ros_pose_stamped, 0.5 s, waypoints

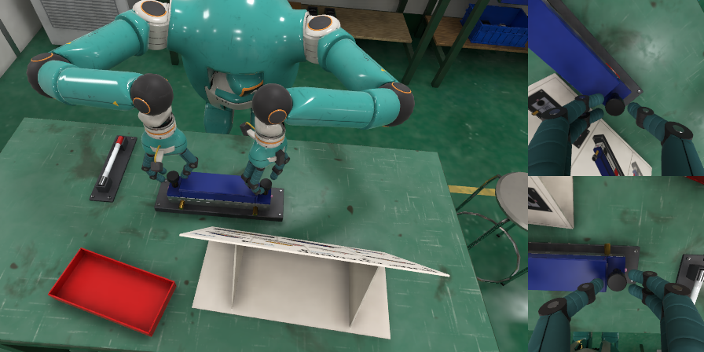R 512 -108 109, 1 -1 -100, 9 -100 1, 34, tips 0 -26 145, 12 25 146, -12 25 146. L 510 110 109, 0 2 -100, -69 73 1, 32, tips 0 25 145, 12 -25 146, -12 -25 146. Base. Camera 971 96 757, -59 1 -81, -6 100 6
right_pose: {position: {x: 0.5124, y: -0.1076, z: 0.1092}, orientation: {x: 0.999, y: 0.044, z: 0.003, w: 0.003}}
right_gripper: {position: 0.0338}
right_thumb: {thumb_x: 0.0000, thumb_y: -0.0261, thumb_z: 0.1451}
right_index: {index_x: 0.0115, index_y: 0.0248, index_z: 0.1463}
right_middle: {middle_x: -0.0115, middle_y: 0.0248, middle_z: 0.1463}
left_pose: {position: {x: 0.5105, y: 0.1103, z: 0.1089}, orientation: {x: -0.370, y: 0.929, z: 0.007, w: 0.003}}
left_gripper: {position: 0.0323}
left_thumb: {thumb_x: 0.0000, thumb_y: 0.0248, thumb_z: 0.1447}
left_index: {index_x: 0.0115, index_y: -0.0246, index_z: 0.1462}
left_middle: {middle_x: -0.0115, middle_y: -0.0246, middle_z: 0.1462}
base: {forward: 0.0000, left: 0.0000, turn_left: 0.000}

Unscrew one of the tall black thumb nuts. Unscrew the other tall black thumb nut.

right_pose: {position: {x: 0.5120, y: -0.1075, z: 0.1033}, orientation: {x: 0.999, y: 0.044, z: 0.003, w: 0.002}}
right_gripper: {position: 0.0251}
right_thumb: {thumb_x: 0.0000, thumb_y: -0.0197, thumb_z: 0.1451}
right_index: {index_x: 0.0115, index_y: 0.0182, index_z: 0.1462}
right_middle: {middle_x: -0.0115, middle_y: 0.0182, middle_z: 0.1462}
left_pose: {position: {x: 0.5105, y: 0.1100, z: 0.1038}, orientation: {x: -0.370, y: 0.929, z: 0.007, w: 0.003}}
left_gripper: {position: 0.0247}
left_thumb: {thumb_x: 0.0000, thumb_y: 0.0204, thumb_z: 0.1456}
left_index: {index_x: 0.0115, index_y: -0.0191, index_z: 0.1468}
left_middle: {middle_x: -0.0115, middle_y: -0.0191, middle_z: 0.1468}
base: {forward: 0.0000, left: -0.0002, turn_left: 0.000}
